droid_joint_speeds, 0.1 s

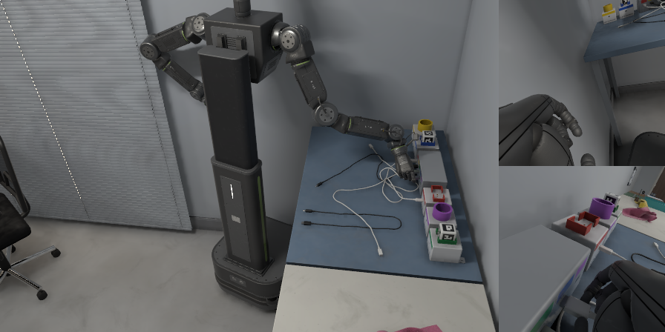R joints -9 22 53 60 -24 -63 121, 123 -703 30, 17 -36 -91, -91 -42 0, 6, tips 11 27 90, 15 53 92, 5 38 53, -8 36 47, -19 35 42. L joints -40 72 -38 118 -23 -2 71, 132 221 75, -21 -27 -94, -79 62 0, 13, tips 14 -21 90, 15 -58 91, 6 -37 62, -8 -33 55, -18 -33 50. Torso joints 929. Base. Camera -1360 -987 1152, 66 48 -58, 54 -84 -9

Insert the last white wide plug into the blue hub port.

[0.00, -0.09, 0.00, 0.11, -0.11, -0.09, 0.14, 0.88, 0.005, -0.028, 0.000, -0.005, 0.018, -0.006, 0.000, -0.005, 0.023, 0.003, -0.003, 0.012, -0.001, -0.005, 0.015, 0.03, 0.01, -0.03, 0.00, 0.01, -0.01, 0.00, 0.83, 0.000, 0.000, 0.000, 0.000, 0.000, 0.000, 0.000, 0.000, 0.000, 0.000, 0.000, 0.000, 0.000, 0.000, 0.000, 0.000, 0.000, 0.000, 0.00]
